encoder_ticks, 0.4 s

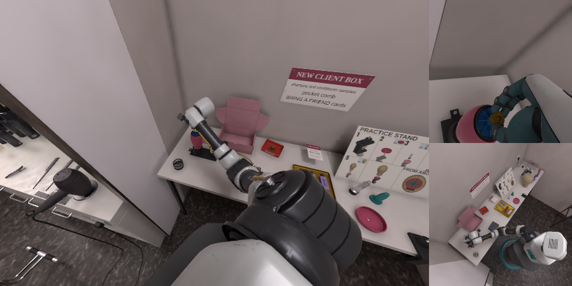R joints 26 26 92 15 -82 17, 551 -415 204, 1 1 -100, 95 -30 0, 13, tips 12 33 124, 24 59 125, 6 61 125, -10 43 56, -22 42 51. Torso joints 455. Base. Head -45 47. Camera 48 -62 738, 48 -48 -73, -71 -71 0
2344,2342,3093,2221,1116,2239,13,12,33,124,24,59,125,6,61,125,-10,43,56,-22,42,51,455,0,0,2048,1535,2580

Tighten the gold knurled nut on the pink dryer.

2376,2259,3051,1997,1057,2448,0,20,53,117,22,49,121,6,51,121,-11,42,56,-21,41,52,455,0,0,2048,1536,2579
